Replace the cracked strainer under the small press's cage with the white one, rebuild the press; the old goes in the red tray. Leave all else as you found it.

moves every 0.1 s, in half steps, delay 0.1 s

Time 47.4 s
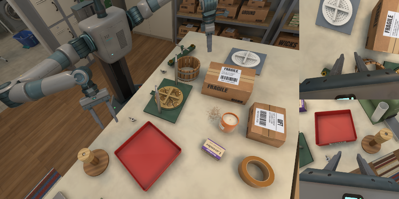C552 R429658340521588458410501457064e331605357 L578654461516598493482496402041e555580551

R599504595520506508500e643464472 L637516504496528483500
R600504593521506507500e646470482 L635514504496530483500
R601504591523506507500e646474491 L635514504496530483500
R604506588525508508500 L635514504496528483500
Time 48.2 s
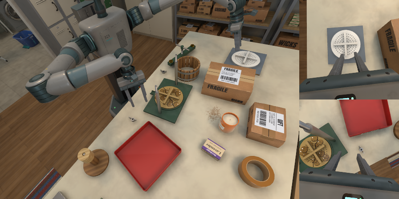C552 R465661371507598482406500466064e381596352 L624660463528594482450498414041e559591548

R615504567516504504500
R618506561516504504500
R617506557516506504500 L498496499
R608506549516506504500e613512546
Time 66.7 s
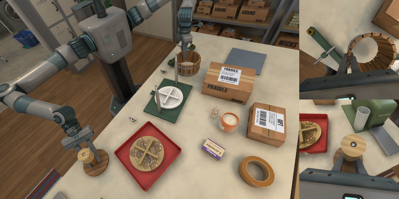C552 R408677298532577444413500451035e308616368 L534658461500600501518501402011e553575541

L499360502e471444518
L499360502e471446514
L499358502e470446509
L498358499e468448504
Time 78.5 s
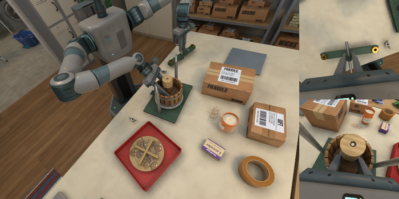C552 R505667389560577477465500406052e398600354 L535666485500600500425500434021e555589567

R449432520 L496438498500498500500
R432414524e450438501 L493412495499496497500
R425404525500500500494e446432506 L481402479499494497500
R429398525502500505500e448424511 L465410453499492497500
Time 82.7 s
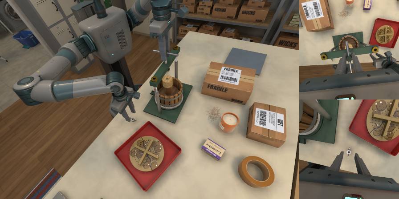C552 R449672357500600500455500410046e364597351 L502606390500600500452500412021e511554474

hold
hold
hold
L498500504
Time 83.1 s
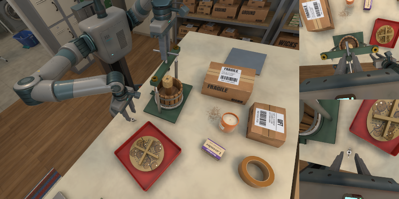C552 R449672357500600500455500410046e365596351 L503606390500600500452500412021e511554474

L498508504
L500516506
L500518506
L500520506
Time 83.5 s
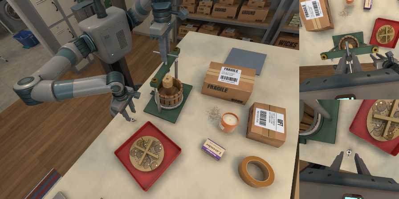C552 R449672357500600500455500410046e365596351 L503609390500600500452500412021e512554475

R498502504 L498522504
R498520504500504500500 L498526504e506512492
R498540504500508500500 L500526504e506512492
R500548504 L500526504e506512492
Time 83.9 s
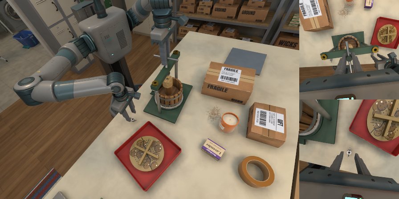C552 R449674357500600500454500411046e365597351 L502614390500600500452500412021e514556475

R501544503 L500524504e506512492
R500534504 L500524504
R501526503 L498520504500500500500
R498514504 L498512506
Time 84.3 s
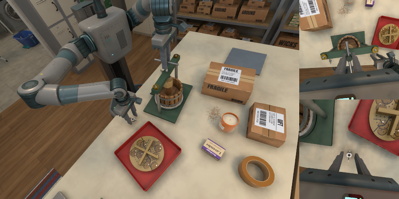C552 R449681357500600500452500412046e365601350 L503619390500600500453500412021e516557475

hold
hold
R501498503498500499460
R501498503500500500460
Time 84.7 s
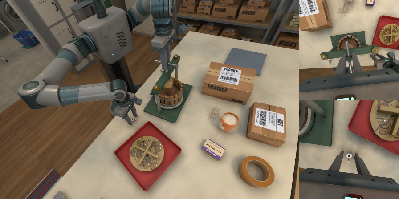C552 R449683357500600500452500412044e365602350 L502621390500600500452500412021e516558475

R501498503500500500460
R499496502500500500480
hold
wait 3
L498502504500500500525
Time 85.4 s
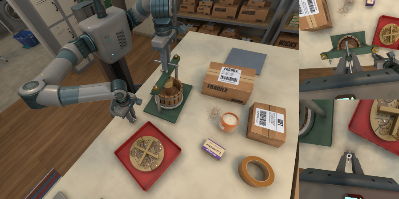C552 R449683357500600500452500412020e365602350 L502621390500600500452500412021e516558475

hold
hold
hold
L503482503
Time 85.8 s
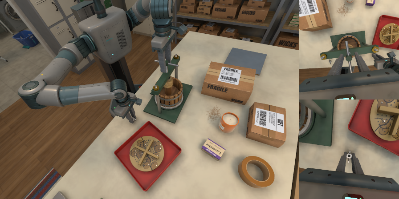C552 R449683357500600500452500412020e365602350 L502621390500600500452500412046e516558475

L500450504
L500414504
L498388506e455472488
L499406523500498500500e472468506
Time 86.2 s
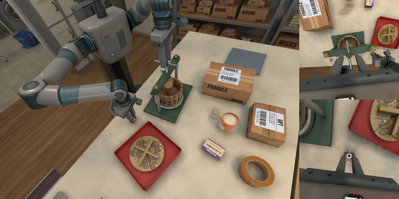C552 R449683357500600500452500412020e365602350 L502612390500600500452500412046e515556475

L496454557e509468541
L496512589500498500500e549476574
R502498505 L496548609500498500500e569486591
L494568614500496500500e571496590
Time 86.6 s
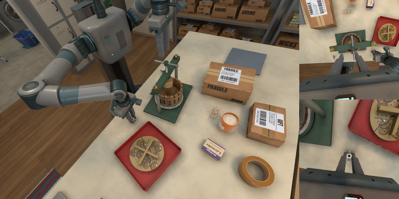C552 R449683357500600500452500412020e365602350 L502606399501600500453500412046e514550481

L490574613e566502586
L489578612e562506582
L490576613501498503500e556510579
L493578612e551514575
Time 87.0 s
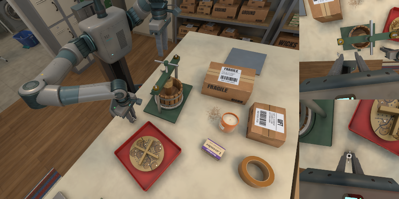C552 R449683357500600500452500412020e365602350 L500619418501600499455500411046e526549498

L494580610501496503500
L492586603
L492594594502496501500
L494604582
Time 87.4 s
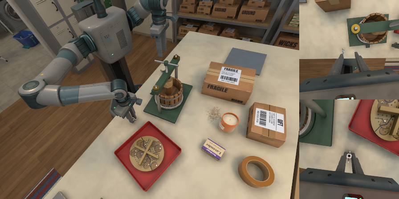C552 R449683357500600500452500412020e365602350 L499633437500600500456500410046e534551511

L494612571e534538518
L496620557502498501500e532542502
L497624544e528546485
L496620531500498500500
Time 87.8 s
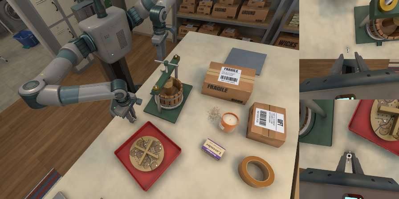C552 R449683357500600500452500412020e365602350 L498656449500600500458500409046e542559515

L497608518
L498578510
L498542506
L499514502
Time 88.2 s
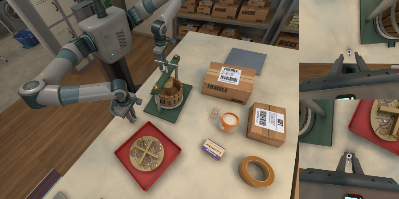C552 R449683357500600500452500412020e365602350 L498671451500600500458501409046e544565511

hold
hold
hold
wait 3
L502498501
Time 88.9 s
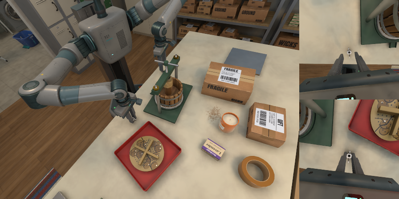C552 R449683357500600500452500412020e365602350 L498672451500600500458500409046e545566511

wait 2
L499500502
hold
L499502502
L499520502499504502500
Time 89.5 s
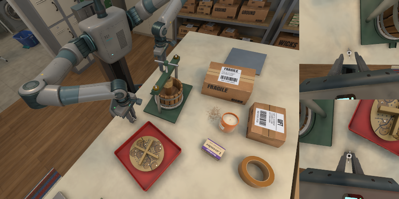C552 R449683357500600500452500412020e365602350 L498672451500600500458500409046e545566510

L499540502499506502500
L499550502
L499548502e505526476
L499536502
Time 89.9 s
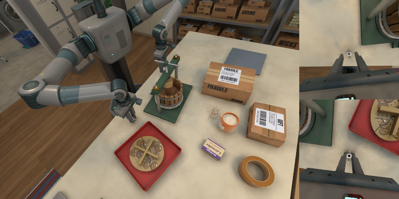C552 R449683357500600500452500412020e365602350 L498677450499600500456500410046e546570509

L498528504
hold
hold
hold
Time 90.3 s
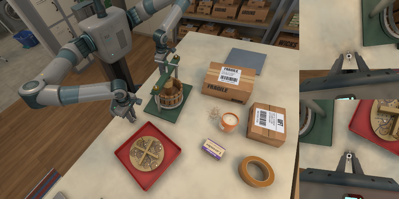C552 R449683357500600500452500412020e365602350 L498683450499600500456500410046e547573506

L499500502500502500460
L499500502500502500460
L499500502500500500460
L501498503500500500481
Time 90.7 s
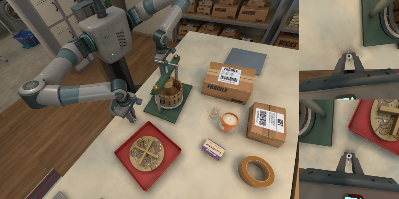C552 R449683357500600500452500412020e365602350 L498683450499600500455500411019e547573506

hold
hold
hold
R499478502 L499480502
R499456502 L499458502
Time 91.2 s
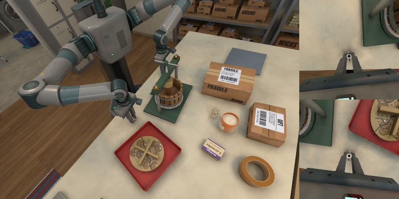C552 R449683357500600500452500412020e365602350 L498683451499600500455500411019e547573506

R499422502e501462507 L499424502498496499500
R499396502500502500500e498448510 L497398503498494499500
R501376503 L499378502500490500500
R505370504 L501370498500490500500
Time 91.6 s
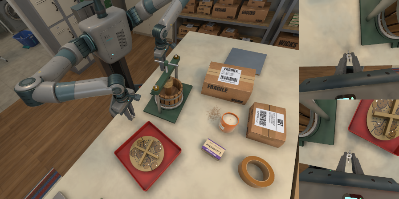C552 R449672357500600500452500412020e364597351 L498673450500600500457500410019e545567511

R517370505499502502500 L507370488500490500500e474446537
R532372507 L514374476500490500500e472450525
R551380512 L524380458500488500500e472458510
R566388514500502500500 L531388446500488500500e473468491
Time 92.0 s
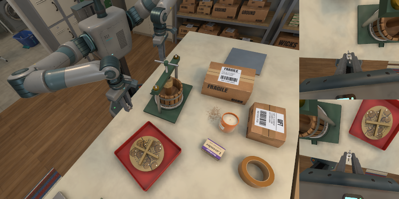C552 R452650357500600500451500413020e367587354 L499651448500600500462500407019e541557518

R579396517 L536396433500488500500e474476474
R586400518 L539402425500490500500e474480463
R590404518498502499500 L543404422500490500500e471484454
R590404518498502499500 L543406422498490499500
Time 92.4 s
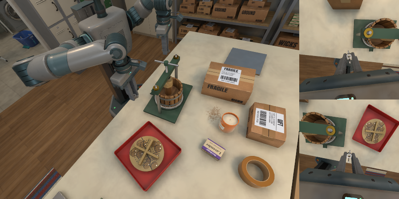C552 R464632360500600500450500413020e380577358 L505632437499600500469500405019e536552516

R591404520 L543404422498488499500
R589410519498502499500 L540410424499488497500
R579442517e591472546 L536444433499488497500
R566482514498502499500e571490532 L529484445499488497500
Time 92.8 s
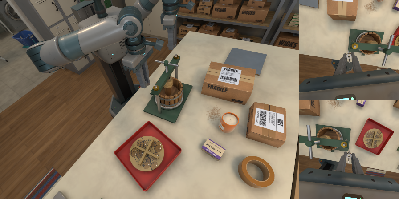C552 R482614363500600500449500414020e401567368 L514614422499600500476500403019e530549504

R539522510e541508510 L518524466
R519542506e516522493 L509542484498494499500
R503538503e504520491 L502536496
L497520501
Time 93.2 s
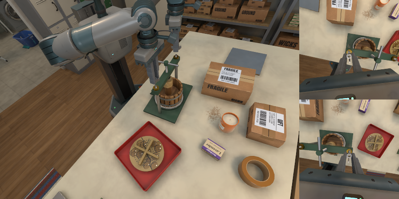C552 R489616364500600499449499414020e406568369 L517617416500600500481500402019e529551501

L497504503500500500500
hold
hold
R500506500 L499506502
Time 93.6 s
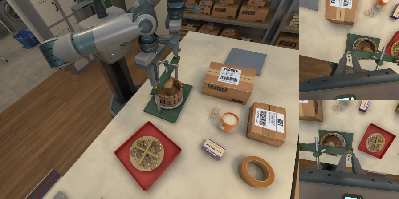C552 R489619364500600499449499414020e405569368 L517619416500600500481500402019e530552501

R500514500503500499500 L499512502
R498518499 L499516502
R497518501 L499516502
R497516503 L499516502
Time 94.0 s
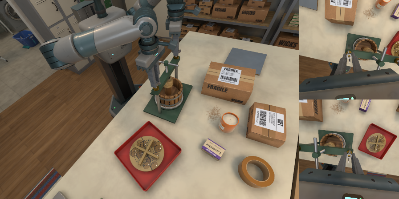C552 R489621364500600500449500414020e405570367 L517621416500600500481500402019e531553500

R498514504 L498514504e499502493
R499510502 L498510504e499502493
hold
hold
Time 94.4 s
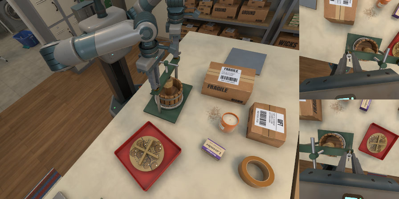C552 R489623364500600501449501414020e405571366 L517624416500600500481500402019e531553500

R499502502500546500500 L499502502500546500500
R499502502500594500500 L499502502500592500500e522534489
R499502502500630500500e501476513 L499502502500628500500
R499502502500638500500 L499502502500638500500
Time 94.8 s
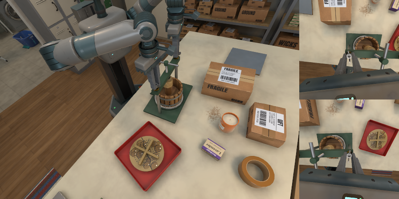C552 R489623364500600500431501427020e405571367 L517624416500600500460500408019e532555500

R499502502500640500500 L500502500500642500500e528548485
R499502502500640500500 L500502500500642500500
R499502502500642500500 L498502499500642500500e523544486
R499502502500642500500 L498502499500640500500
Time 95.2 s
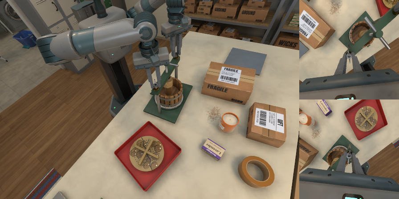C552 R489624364501600500400501501020e404566369 L517624416500600500406500467019e537562499

R499502502500642500500e508472523 L498502499500642500500e519540486
R499504502500640500500 L497502501500642500500
R499504502500640500500 L497502501500642500500e516540487
R499504502500632500535 L497504501500634500535
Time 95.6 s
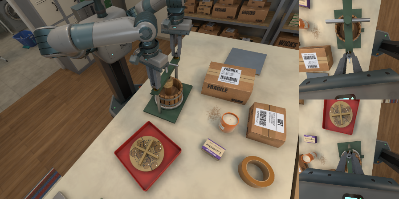C552 R489624364501600500434501575020e404560373 L517624416500600500412500547019e540568497

R497504501500594500500 L497502501500594500500
R497500501500550500500 L497502501500550500500
L497498501
R497492501500502500500 L498496499
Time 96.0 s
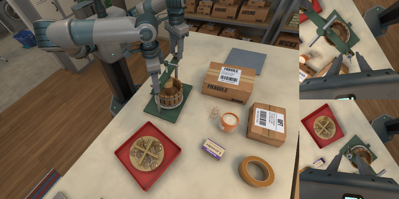C552 R489625364500600500490500599055e404557375 L517624416500600500456500590054e542573495

R503482486500490500500 L509484489500490500500
R514474471500478500500 L524472479500478500500e484486487
R543476479500470500500 L549474496500470500500e496488505
R570488492500468500500 L569484516500468500500e511498526
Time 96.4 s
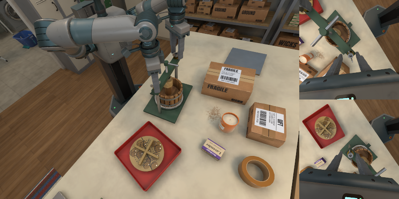C552 R490622362500600500485500599055e405557375 L519622414500600500452500588054e541573494

R568496482498468499500 L572494504498468499500e509506510
R541500454498468499500 L558500470498468499500e489508474
R489500433498468499500 L512500434500468500500e465502438
R444500431498468499500 L468500420501468498500
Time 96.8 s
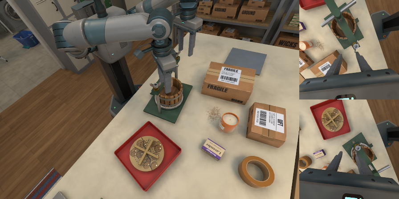C552 R500621358500600500467500594055e417562378 L530621414500600500436500577054e542572496

R414500462498468499500 L430498439501468498500
R409498501498468499500e412482468 L411498474499468497500
R436496550500466500500e433478483 L425496525498468499500
R477496583500466500500e470482500 L450496570498466499500
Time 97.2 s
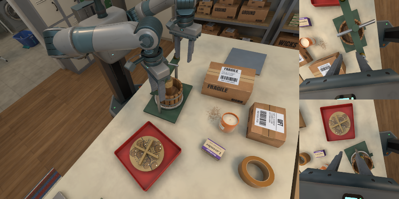C552 R490621349500600499449501586054e407562373 L522621403500600501423500563054e535571485

R528496596502466501500e524492516 L496498598497466501500
R567498588502468501500 L535500605499468502500
R592498555502468501500 L571500581501468503500
R595500517500468500500 L585502546501468503500e527510546
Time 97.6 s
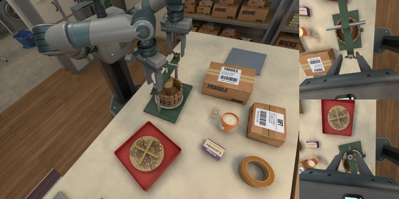C552 R490621363500600500433501574054e405559374 L518621416501600499412501547054e540568497

R568502465500468500500 L575500490502468501500e502508496
R533502431500468500500 L554500449502468501500e482504454
R484502418500468500500 L512498418501468498500
R445500423499468497500 L475498414501468498500
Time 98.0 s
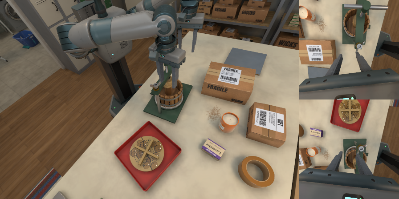C552 R503621362499600500420500560055e420565379 L532621418499600500404499529055e542569501

R422498459499468497500 L441498439499468497500
R419498503499468497500 L422498479499468497500
R440496557498468499500 L424498533498468499500e496478520
R470496594499468502500 L442496578498468499500
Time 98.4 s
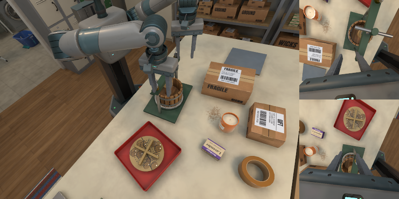C552 R494622352501600500410500543054e410565372 L525621407500600501400500510054e536568490

R512496607499468502500e513486516 L478498606499466502500
R550498599502468501500e551492528 L516498608499468502500
R574500561502468501500e580508533 L551500581501468503500
R581502514502468501500 L573500539501468503500
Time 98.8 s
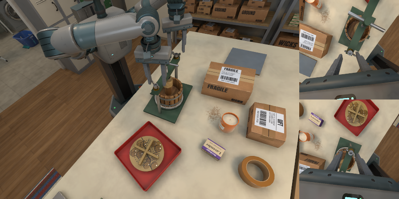C552 R492621368501600499403501525055e408562373 L519621421501600499400501490055e540563503

R562502460500468500500 L574502483502468501500
R536502424500468500500 L560502443502468501500
R491500412501468498500 L523500419501468498500
R456500423501468498500 L485498416501466498500e458496418
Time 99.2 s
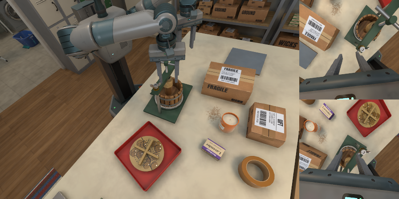C552 R504621366499600500400499506055e420566377 L531622422499600500404499471055e542565506

R426498465499468497500 L444498447499468497500
R415496513498468499500 L415496485499468497500
R428496565498466499500e424482473 L411496537499468497500
R452496597500466500500e452478491 L422496574500468500500
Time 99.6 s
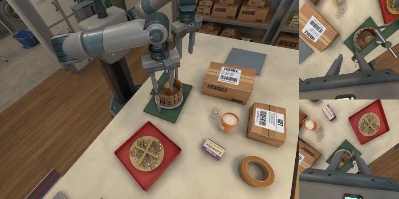C552 R496622357501600501401501487054e412568371 L526622412500600500412500453054e537563496

R493498607500468500500e497484507 L460498598499468502500
R530498595499468502500 L498498599499468502500
R563500552499468502500 L545500570499468502500
R577500508502468501500 L571500532501468503500
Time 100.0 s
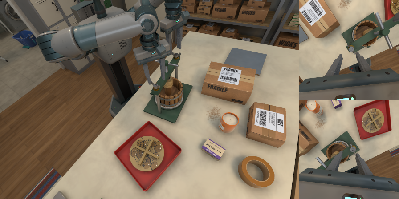C552 R491621373501600499405501468055e406564371 L516621425501600500422501437055e539559507

R558502463502468501500 L570502483501468503500e504510491
R528498438502468501500 L548498451502466501500
R502484447501468498500 L519482454501466498500
R484468470499468497491 L495468470501468498491
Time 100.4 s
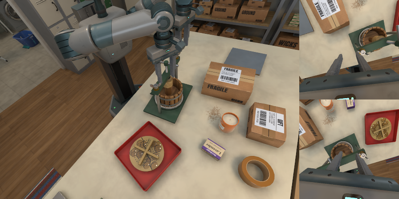C552 R502622371499600500413500450055e418568375 L527622426499600500436499423054e540560510

R445470486499468497500 L454470470499468497500
R410482487498470499500e419492465 L422482457499470497500e456476445
R417494485500478500500 L426496459499478497500e461484447
R449500488 Le478492465
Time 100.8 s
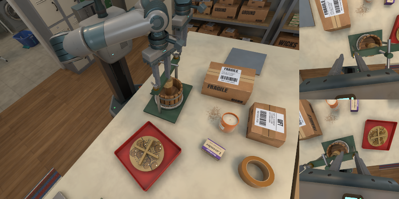C552 R495618366500600500425500434046e411567371 L522618420500600500452500412045e535556503

hold
L503500503499500502500
hold
hold
